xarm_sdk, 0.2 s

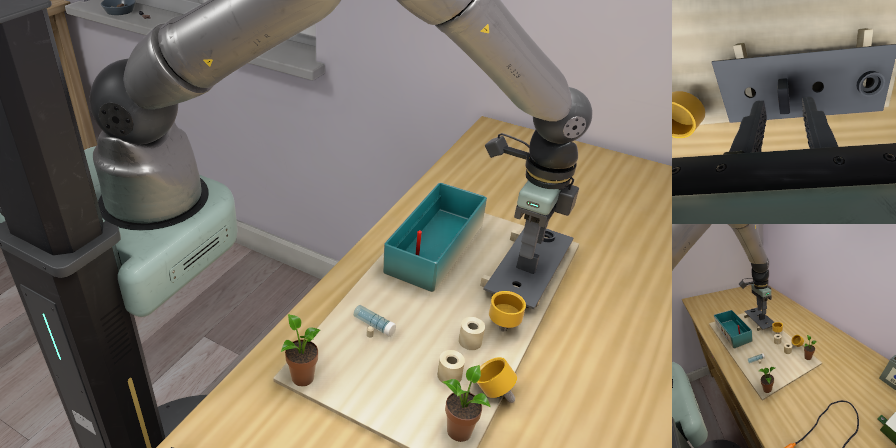R 340 -508 89, 0 0 -100, 100 -1 0, 36. Camera -506 -671 722, 68 43 -60, 53 -85 0
arm.set_servo_cartesian([340.1, -507.7, 89.0, 179.8, 0.0, 89.4])
arm.set_gripper_position(275)

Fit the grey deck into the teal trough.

arm.set_servo_cartesian([340.0, -507.7, 65.0, 179.8, 0.0, 89.4])
